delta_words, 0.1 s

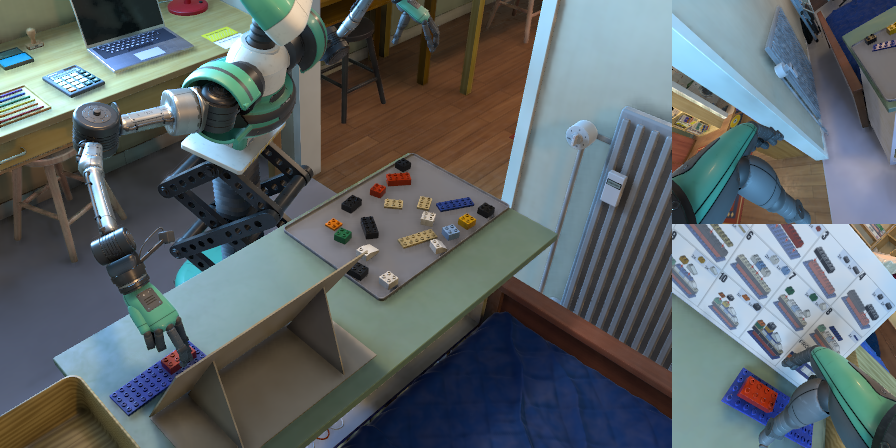R -314 1041 884, 0 100 -2, 72 -2 -69, 94, tips 15 -8 124, 23 99 126, 6 103 125, -10 40 66, -21 39 60. L 244 902 1932, 0 100 0, -92 0 38, 96, tips 15 12 123, 21 -106 124, 4 -106 125, -13 -107 122, -28 -104 102. Base. Camera 1115, 1 64 77, 100 -1 0

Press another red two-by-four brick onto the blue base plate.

R right 19 away 23 close 19t500511500i500493499m500488500r500500500l500499500 L right 0 B500500500
